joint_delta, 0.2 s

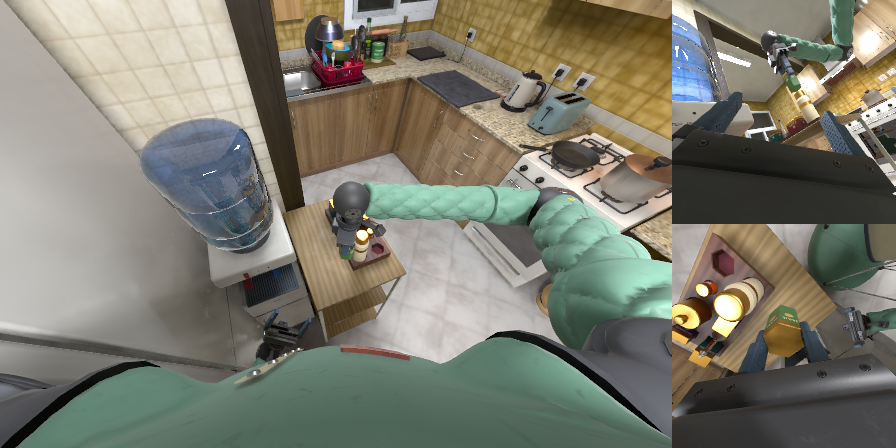R joints 57 40 -82 133 62 -96 15, 481 -67 225, 0 1 -100, -96 28 0, 44. L joints -31 0 0 91 147 -91 -6, 328 128 16, 41 -54 73, -18 -84 -52, 110. Torso joints 845. Base. Head -4 54. Camera 130 -7 831, 58 -4 -81, -7 -100 0

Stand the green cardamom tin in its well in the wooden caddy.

R530536517508544504404490 B500500500 E500499
